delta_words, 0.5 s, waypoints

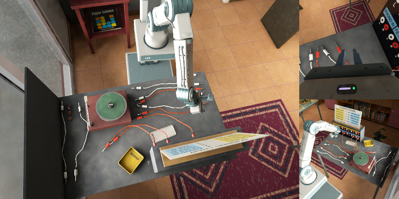R 329 941 339, 58 82 -1, -2 0 -100, 23. Camera 1020, 5 93 38, 100 -5 0

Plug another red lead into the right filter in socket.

R right 19 down 12 away 41 ccw 24
